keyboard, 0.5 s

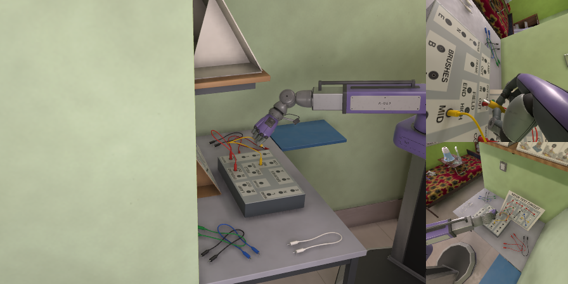R 183 952 1776, -45 87 22, -42 1 -91, 0, tips 17 37 104, 19 56 103, 7 33 70, -8 29 65, -16 31 57. Base. Camera 1928, 0 47 88, 100 0 0

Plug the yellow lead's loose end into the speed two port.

> a23 f35 w75 i4 q17 j19
